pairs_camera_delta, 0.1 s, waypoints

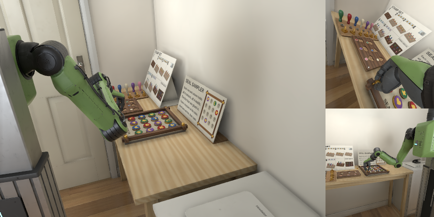R -241 13 1294, 7 92 39, 59 -35 73, 7, tips 15 33 125, 24 55 126, 6 55 125, -11 43 56. Base. Camera 561, -7 -92 -39

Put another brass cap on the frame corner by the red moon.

position x=+0 y=+0 z=+0 rotation rx=+0.0 ry=-0.1 rz=+0.1 grip=-7 thumb thumb_x=-1 thumb_y=+16 thumb_z=-5 index index_x=-1 index_y=-7 index_z=-3 middle middle_x=+0 middle_y=-11 middle_z=-6 ring ring_x=+0 ring_y=+0 ring_z=+0 | base forward=+0 left=+0 turn_left=+0.0
